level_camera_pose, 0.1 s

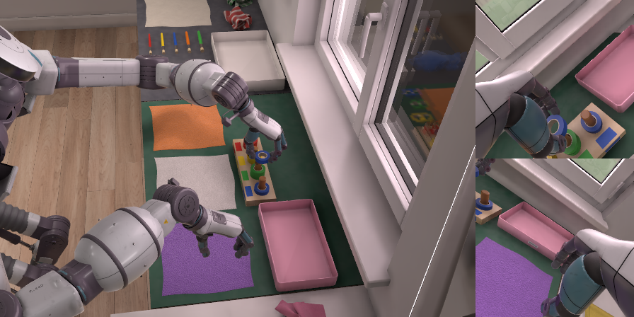R 8 1156 865, 0 100 0, 99 0 16, 62, tips 21 17 153, 30 99 154, 6 99 155. L 129 1162 1237, -1 100 0, -100 -1 9, 39, tips 21 -26 153, 30 -84 155, 5 -87 155. Base. Camera 1287, 3 69 72, 100 -4 0
R502789466500600500599500516062t500500500i500500500m500500500 L532791559499600500400499509039t500500500i500500500m500500500 B500500500

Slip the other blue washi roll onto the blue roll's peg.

L533791549500600500400500510024t501489498i500507499m500504499
